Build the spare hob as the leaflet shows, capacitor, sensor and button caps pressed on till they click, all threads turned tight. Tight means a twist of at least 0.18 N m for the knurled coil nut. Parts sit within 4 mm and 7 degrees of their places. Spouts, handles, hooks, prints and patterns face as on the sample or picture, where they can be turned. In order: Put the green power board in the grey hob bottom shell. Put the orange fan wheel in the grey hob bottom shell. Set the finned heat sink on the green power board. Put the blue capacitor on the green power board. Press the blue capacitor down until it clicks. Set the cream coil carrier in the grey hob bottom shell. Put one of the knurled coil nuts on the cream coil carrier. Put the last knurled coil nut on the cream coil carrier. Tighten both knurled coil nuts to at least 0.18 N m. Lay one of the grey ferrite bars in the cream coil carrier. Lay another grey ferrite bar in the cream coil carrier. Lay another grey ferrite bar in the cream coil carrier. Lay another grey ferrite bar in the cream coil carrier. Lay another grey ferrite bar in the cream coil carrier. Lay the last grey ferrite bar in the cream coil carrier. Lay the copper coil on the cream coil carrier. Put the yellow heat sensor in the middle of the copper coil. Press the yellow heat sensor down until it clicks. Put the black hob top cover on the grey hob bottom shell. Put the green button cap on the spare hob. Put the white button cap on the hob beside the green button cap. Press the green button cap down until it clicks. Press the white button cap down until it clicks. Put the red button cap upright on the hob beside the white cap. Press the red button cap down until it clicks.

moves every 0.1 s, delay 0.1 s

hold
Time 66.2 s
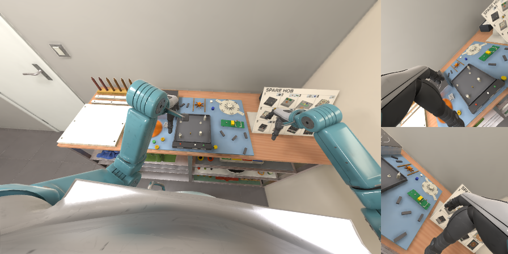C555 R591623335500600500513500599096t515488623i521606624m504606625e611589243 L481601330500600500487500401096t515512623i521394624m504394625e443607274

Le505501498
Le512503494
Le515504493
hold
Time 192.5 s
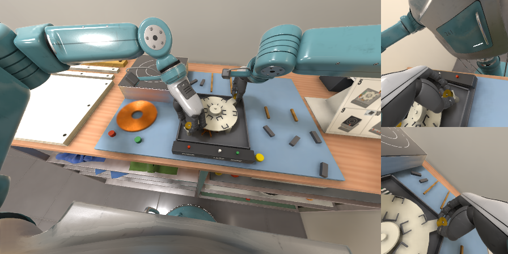C555 R540581340500600499519500598016t510531624i524560625m506564625e600521282 L497580307500600500426500568016t518469623i524437625m506438624e412532309

R501499501501502500500t504508498i499497499m500496499 L500500499500501501500t498493498i499504499m500503499
Rt500499500i500501500m500501500 Lt500501500i500499500m500499500
Rt500499500 Lt500501500i500499500
Rt501499500i500502500m500502500 L499500499t499501500i500498500m500498500
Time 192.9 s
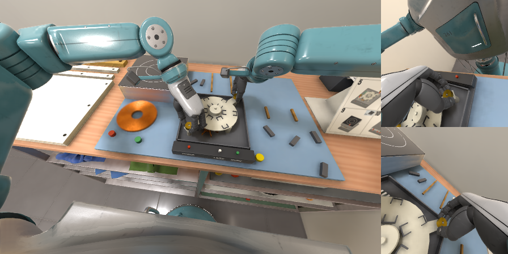C555 R540580341500600500521500598018t509529624i524561625m506564626e600521282 L497580307500600500427500569018t519470624i524436625m505437624e413532309

R500500500t501499500i500502500m500503500 Lt499502500i500497500m500498500
Rt502495500i500506500m500506500 Lt499506500i500494500m500495500
Rt504493500i500508500 Lt498507500m501493500
Rt505495500 Lt498504500m501496500
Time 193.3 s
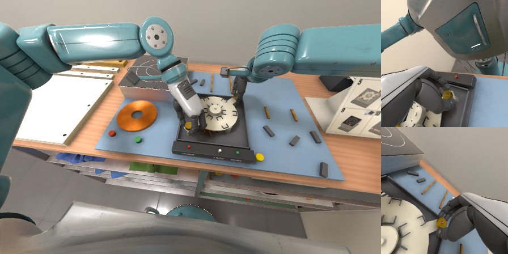C555 R540580341500600500521500598025t510526624i524564625m506568625e599521282 L496580307499600500428500569025t518473624i524433625m505434625e413532309

Rt503498500 Lt498502500
Rt502501500m501500500 Li499500500
hold
hold
R500497500 L500497500
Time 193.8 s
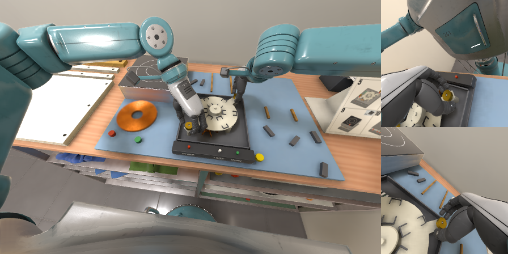C555 R540580341500600500521500598033t515523624i524571625m507571625e599521282 L496580307499600500428499569033t516478624i524430625m506430625e413532309

R500494500 L500494500t499500500
R500489500e499491498 L500489500
R500487500 L500487500e500491499
R500491500 L500491500
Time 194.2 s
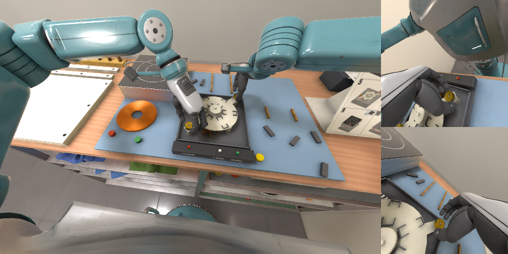C555 R540577341500600500521500598033t515523624i524571625m507571625e599519281 L496577307499600500428499569033t515478624i524430625m506430625e413531309

hold
hold
hold
Li500499500m500500501
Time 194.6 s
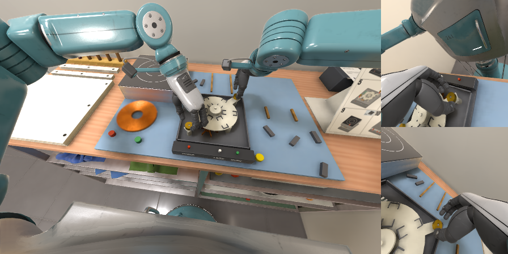C555 R540576341500600500521500598033t515523624i524571625m507571625e599518281 L496576307499600500428499569033t515478624i524430625m506430625e413529309

Lt500503501i500494501m500504498
Lt500514502i498483502m499516487
Lt500526501i496473500m499525469
Lt500530498i493472497m500522460
Lt500522497i493481496m501511468
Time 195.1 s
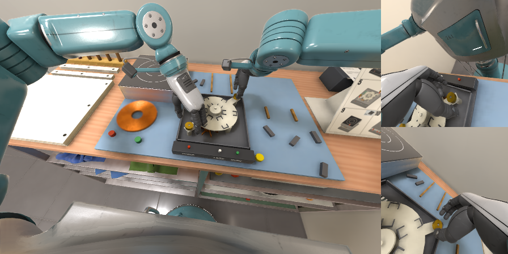C555 R540576341500600500521500598033t515523624i524571625m507571625e599518281 L496576307499600500428499569051t515495626i521408627m505451603e413529309

Lm501502480
Li498497499m500501491
Lm500500495
hold
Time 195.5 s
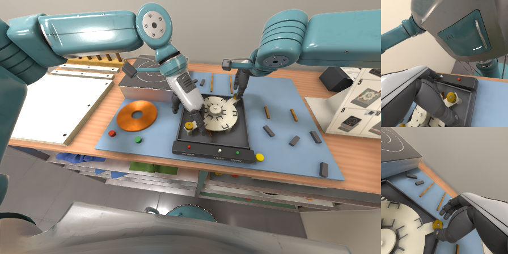C555 R540576341500600500521500598033t515523624i524571625m507571625e599518281 L496576307499600500428499569071t515512623i515394623m506457576e413529309

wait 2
Rt500497501i499504501m499497498
Rt500487502i497515502m498484488
Rt500475501i495527501m499475471
Rt501470499i495529498m500477461
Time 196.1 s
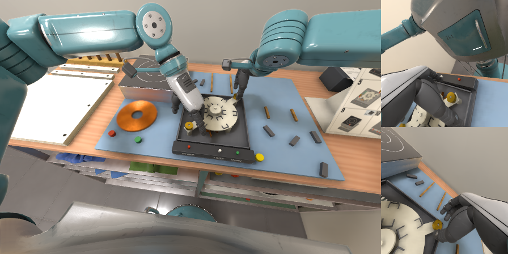C555 R540576341500600500521500598040t515516626i523580627m505561618e599518281 L496576307499600500428499569071t515512623i515394623m506456575e413529309

Rt501477497i494520496m501488463
Rm501497477
hold
hold
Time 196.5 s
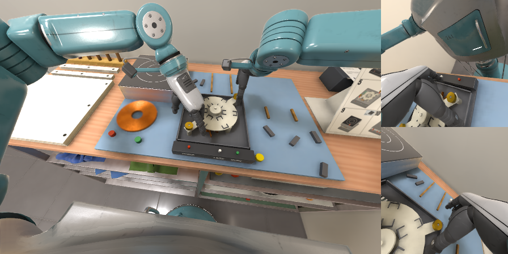C555 R540576341500600500521500598070t516489623i516605624m506543576e599518281 L496576307499600500428499569071t515512623i515394623m506456575e413529309

Rm500500499
Rt500499500
hold
hold
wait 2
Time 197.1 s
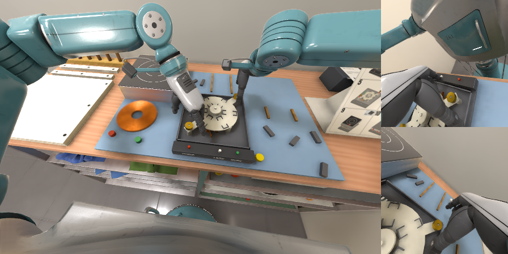C555 R540576341500600500521500598071t515488623i516605624m506543575e599518281 L496576307499600500428499569071t515512623i515394623m506456575e413529309

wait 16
L500496500
L500493500
L500491500
L500491500
hold
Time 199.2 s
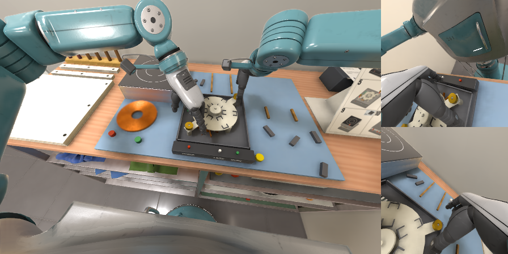C555 R540576341500600500521500598071t515488623i516605624m506543575e599518281 L496573307499600500428500569071t515512623i515394623m506456575e413528309

hold
L500500500
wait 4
B501494492
B503481476
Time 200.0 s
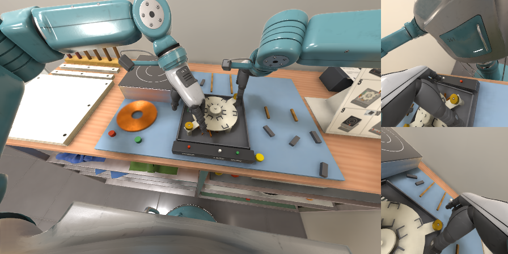C555 R540576341500600500521500598071t515488623i516605624m506543575e599518281 L496572307499600500428499569071t515512623i515394623m506456575e413528309

B504467458
B505458448
B505458447
B504465455
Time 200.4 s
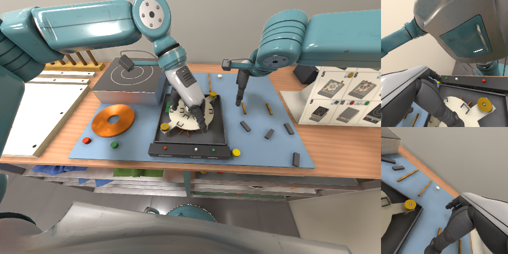C555 R540576341500600500522500598071t515488623i516605624m506543575e599518281 L496572307499600500428500569071t515512623i515394623m506456575e413528309

B502477471
B501492489
hold
hold
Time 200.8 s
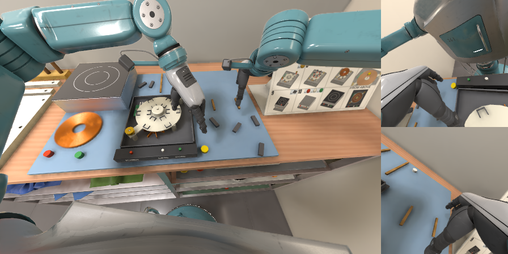C555 R540576341500600500521500598071t515488623i516605624m506543575e598518281 L496572307499600500428499569071t515512623i515394623m506456575e412528309

hold
hold
hold
hold
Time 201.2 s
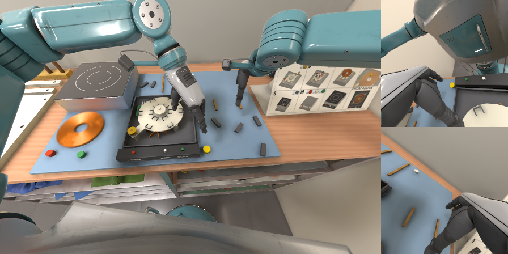C555 R540576341500600500521500598071t515488623i516605624m506543575e599518281 L496572307499600500428499569071t515512623i515394623m506456575e413528309

hold
hold
hold
hold
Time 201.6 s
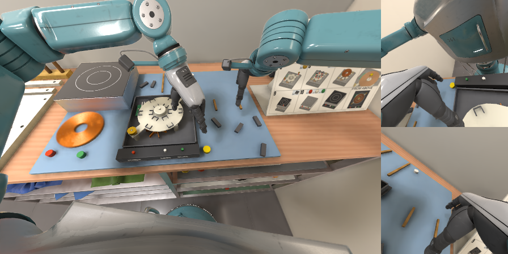C555 R540576341500600500521500598071t515488623i516605624m506543575e599518281 L496572307499600500428499569071t515512623i515394623m506456575e413528309

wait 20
R501500497500497500500t500506501i500495501 L498500502500497500500t500491501i500512502
R502500493500494500500t500511501i500490501 L496500505500494500500t500485501i500517502
R504500486500490500500t499513501i499487501 L494500508501489499500t500485501i500517501
R506500481500486500500t500512501 L491501511501485499500t500487500i500513500
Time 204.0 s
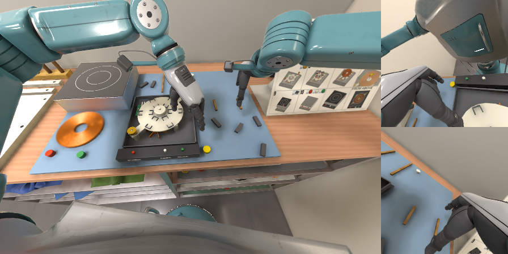C555 R541576339500600500517500599065t515491624i516599626m506543575e601518280 L496572308499600500425499566059t515504624i515404625m506456575e412528308

R507500479500483500500i500491499 L489501513501483499500t500487500i500512500
R508500478500482500500t500504499i500490500 L489501514501482500500t500486500i500513500
R508500478500482500500t500508499i500489500 L489501514501481500500t500487500i500512500e482495490
R508500478499482500500t500510500i500488500 L489500514501481499500t500490500i500512500e482494489
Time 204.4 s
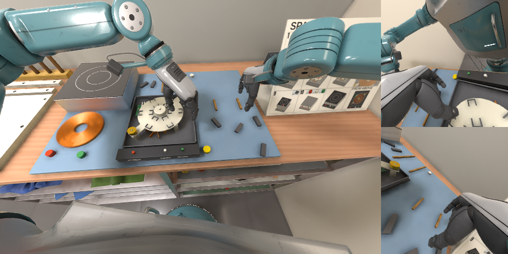C555 R544576331500600501494499600045t515504625i515586625m506543575e610520272 L492572313500600502411499546034t515488624i515421625m506456575e404528305

R507500477499482500500t500509500i500488500 L489500514501481499500t500491500i500507500
R507500477500482500500t500510500i500488500 L489501514501482500500t500491500i500505500
R508500478500482501500t500509500i500495500 L490501514501482500500t500499500i500503500
R508501478499482501500t500509500i500494500e516505476 L490500514502481500500t501490498i501514497m500500498
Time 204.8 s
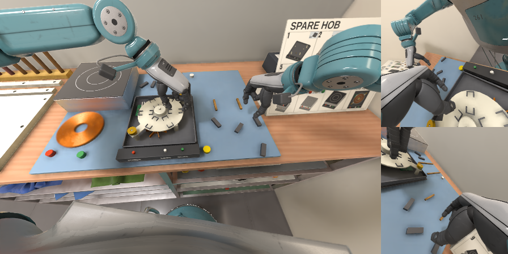C555 R547576321501600501468499595028t515515625i515571626m506543575e619522262 L487573320500600503402500520017t515476624i515432625m506457575e397526301

R507502478499482500500t500510500e514504478 L489500514502481500500t500498500i500502500m500500499
R507502479500482500500t500506499i501490498m500500499e512506478 L489500513501481500500t501489498i501509498m500500499
R507504479500482500500t500501500i500499500m500501500 L489501514501482500500t499502501i499494502m500500501
R507506479499482500500t500503499i500498499 L489500514502482500500i499496501
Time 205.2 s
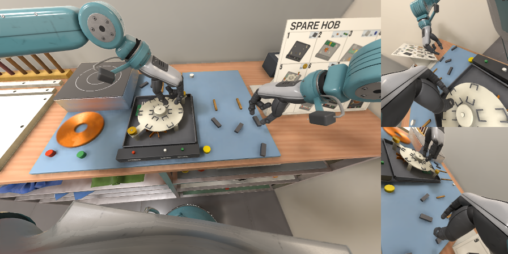C555 R550576312500600501444499583013t515525625i516565625m506543574e625525252 L482573326499600505400500492007t516470624i516438625m506457573e392524297

R507508480499482500500t500502500i499503501 L489500514501481500500
R506509481500482500500 L489500514501481501500t500502500e495493495
R506510481500482500500m500499500 L490501514501481501500e497492495
R507510481500482500500 L490500514502482501500e497494496
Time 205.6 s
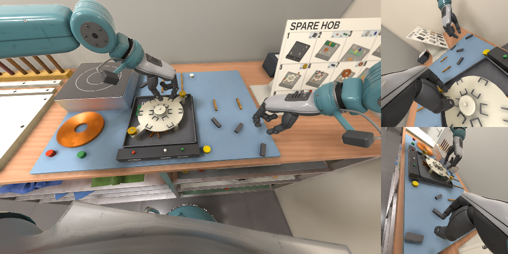C555 R553580303500600500424499565012t515527624i515565626m506544574e629529244 L478573332497600506406500465011t515472624i515435625m506457574e389522294

R506512482500483499500 L489500514502482501500e499494497
R505512484500484499500 L489500514501481501500
R504510488499487500500 L490500514501481500500
R503506493499492500500 L490500515501481501500
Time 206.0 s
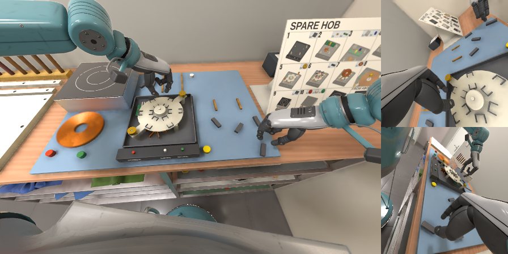C555 R555584295500600501411500545011t516528624i515565626m506543574e630533239 L473573338495600507419500441011t515472624i515435625m506456574e389519293

R502503497500496500500 L489500514501481501500
L489500514501481501500
L490501514501481501500
L490501514501482501500
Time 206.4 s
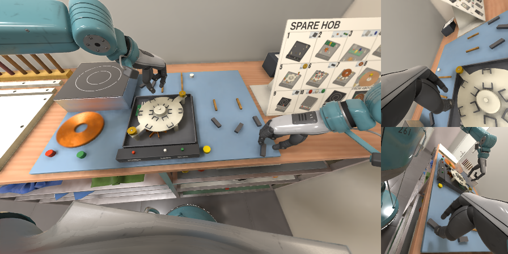C555 R556586293500600500407500537011t516528624i515565626m506543574e631534237 L468573344492599506439500421011t515472624i515435625m506456574e390519294

L490502514501482501500
L490502514501481501500e509494505
L490502514500481501500
L490502514500482502500
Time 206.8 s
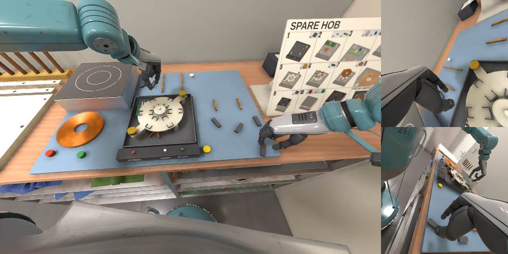C555 R556586293500600500407500537011t516528624i515565626m506543574e631534237 L464574350489599504463500407011t515472624i515435625m506456574e393517295

L489504514500481502500
L490504513501481502500
L490504513501482501500
L490504514500482501500
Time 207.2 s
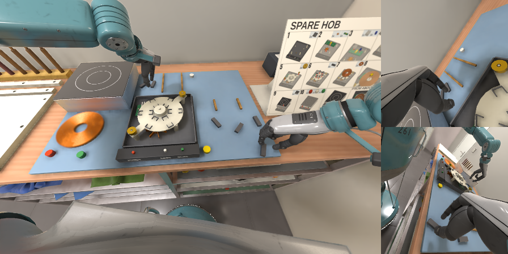C555 R556586293500600500407500537011t516528624i515565626m506543574e631534237 L459575355486599501490500401011t515472624i515435625m506456574e398516299

L490505514500481501500
L490505513500481502500e516497508
L490505513500482502500
L491505513500482501500
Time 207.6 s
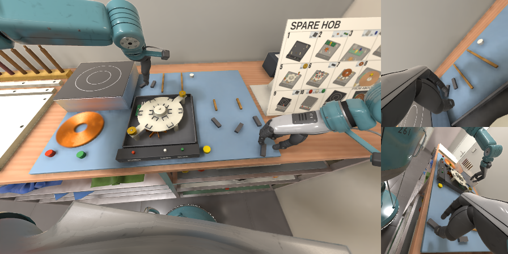C555 R556586293500600500407500537011t516528624i515565626m506543574e631534237 L455577361485599497517500402011t515472624i515435625m506456574e403516302

L491507513500481501500
L490507514500481501500
L490507513500482502500
L490507513500482502500
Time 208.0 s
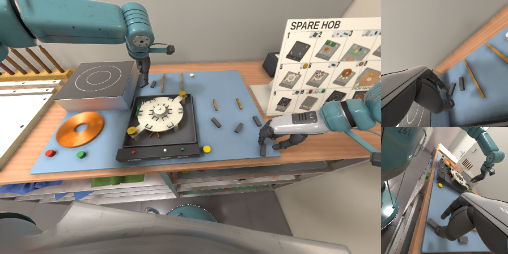C555 R556586293500600500407500537011t516528624i515565626m506543574e631534237 L451580367485599492544500410011t515472624i515435625m506456574e410518306

L491508513500481501500
L491508513499481501500
L490508513499482501500e522507508
L491508512500484501500
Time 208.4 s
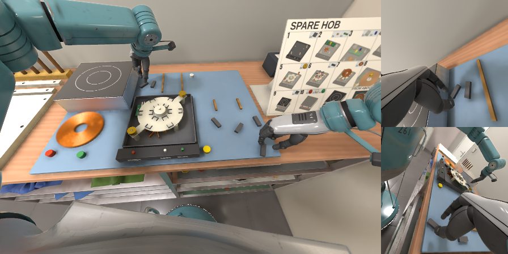C555 R556586293500600500407500537011t516528624i515565626m506543574e631534237 L447583372486598487567500425011t515472624i515435625m506456574e418522309

L493506509500488501500
L495504505500492501500
L498502502500496500500
hold
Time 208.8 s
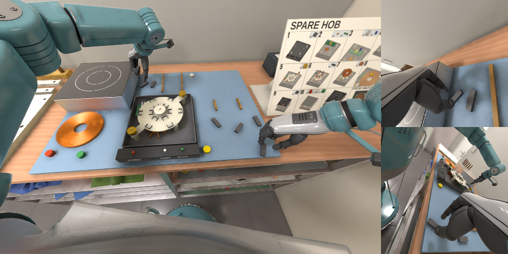C555 R556586293500600500407500537011t516528624i515565626m506543574e631534237 L444585376488598484579500439011t515472624i515435625m506456574e425524311

hold
R500508499
R499515499
R499516500
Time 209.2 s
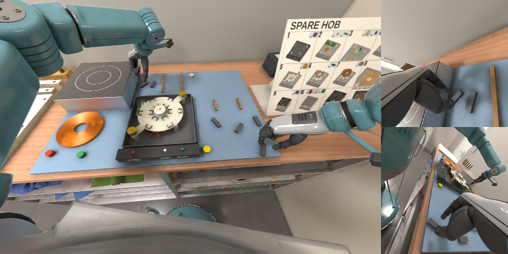C555 R556587293500600500407500537011t516528624i515565626m506543574e631534237 L444586376488598484580500440011t515472624i515435625m506456574e425525312

R500513500t499503500i500496500
R500509500t500505500i501494500
Ri501493500
Rt500504500i501493500
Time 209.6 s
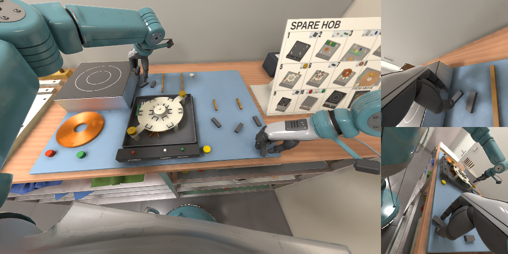C555 R556593293500600500407500537008t515530624i515563626m506543574e631536238 L444586376488598484580500440011t515472624i515435625m506456574e425525312

Rt500504500i501492499
Rt500504500i501491499
Rt500501499i501494498
Rt500506498i501490497m500500499
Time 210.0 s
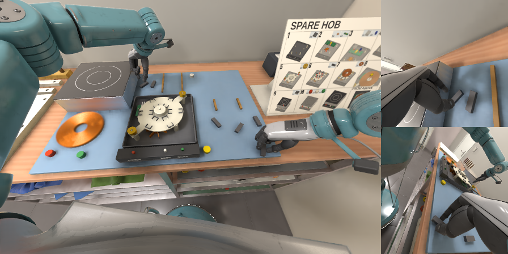C555 R555592293499600501407499538003t515533625i516559627m506543574e631536238 L444586376488598484580500440011t515472624i515435625m506456574e425525312

Rt501511496i502487495m500500497
Rt501513496i502486495
R501498499m500500497
R500494500m500500497
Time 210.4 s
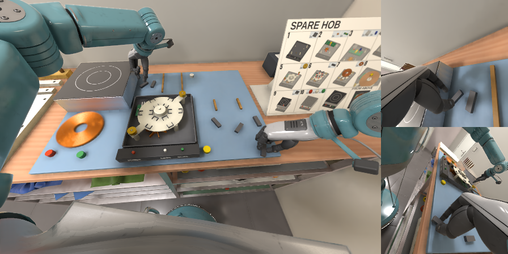C555 R555593293500600500407499537002t515533624i516557626m506543572e631536238 L444586376488598484580500440011t515472624i515435625m506456574e425525312

R495489503m500500497
R488485507500500501500m500500497e495490515
R477478513501501502500
R466472518501501503500m500500497
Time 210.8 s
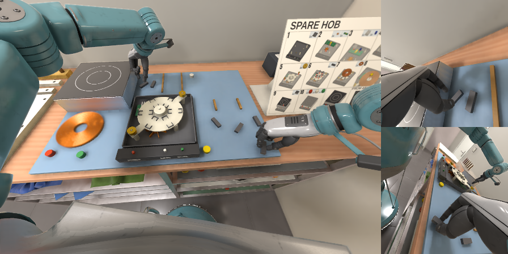C555 R553588294499600500407499537002t515533624i516557626m506543569e630533241 L444585376488598484580500440011t515472624i515435625m506456574e425525312

R459471521501501503500
R455475523501502503500
R453482525502502504500m500500497e472482543
R451488526502501504500e469484542
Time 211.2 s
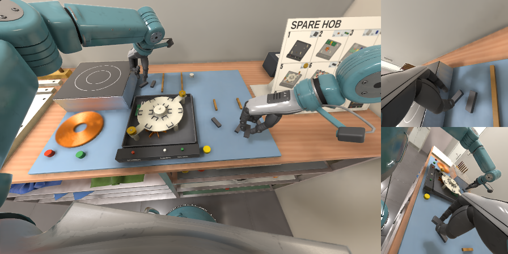C555 R537577303496600501408495539002t515533624i516557626m506544566e623526257 L444585376488598484580500440011t515472624i515435625m506456574e425524311

R450494526502501504500
R450499526502502504500m500501498
R450501527502502504500
R450502527502501503500e458498533 L500499500
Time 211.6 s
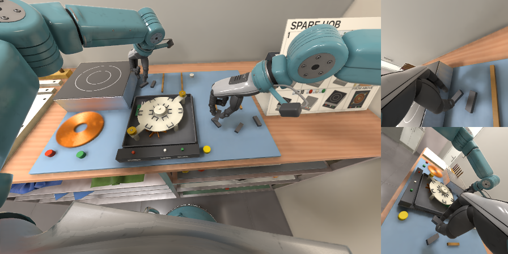C555 R516574314490599504409490541002t515533624i516557626m506544563e608521275 L444586376488598484580500440011t515472624i515435625m506456574e425525311

R450503527502501503500e457498529
R451506527502502504500e455502526
R453509526502502504500
R456510525503502503500
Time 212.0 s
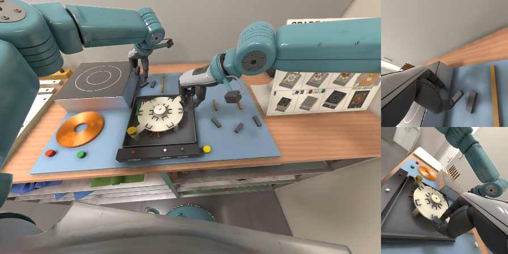C555 R494575326486599506411485543002t515533624i516557626m506545562e589521288 L444586376488598484580500440011t515472624i515435625m506456574e425525312

R466509519
R478507513502501502500
R490504507
hold
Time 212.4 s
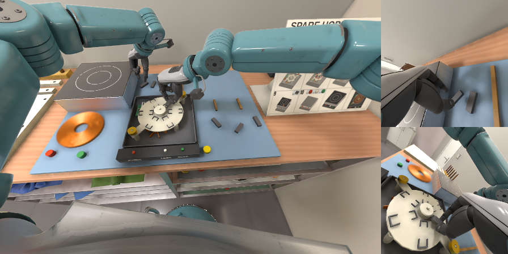C555 R479579334483598508412481544002t515533624i516557626m506545562e575525294 L444586376488598484580500440011t515472624i515435625m506456574e425525311

hold
hold
R500500501501501501500 L501508500
R499501502501502502500 L501515500500499500500
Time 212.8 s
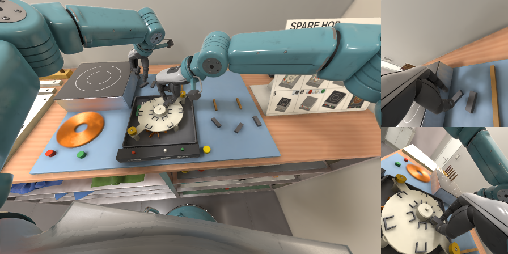C555 R478579335482598509412480544002t515533624i516557626m506545562e574526294 L444586376488598484580500440011t515472624i515435625m506456574e425525312

R499502502501502502500 L501517500
R500503501 L500513500t500497500i500503500
R502502499499500499500 L500508499t500495500i500505500
R502501499498500497500 L500504500i500505500
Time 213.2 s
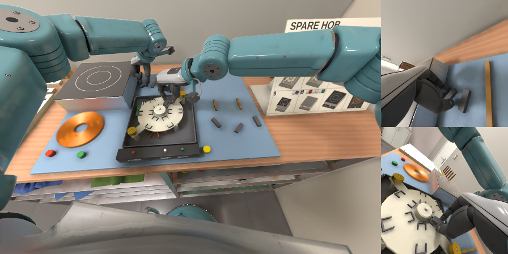C555 R478580335481598510414478546002t515533624i516557626m506545562e575526294 L444592376488598484581500441010t515471624i515436626m506457574e426528312

R500501501496500492500 Lt500496500i501506500
R497502502494500488500t502513496 Lt500496500i501506500
R496502502494500488500e475492503 Lt500496500i501506500
R497502502495500490500e478493502 Lt500498499i500504498
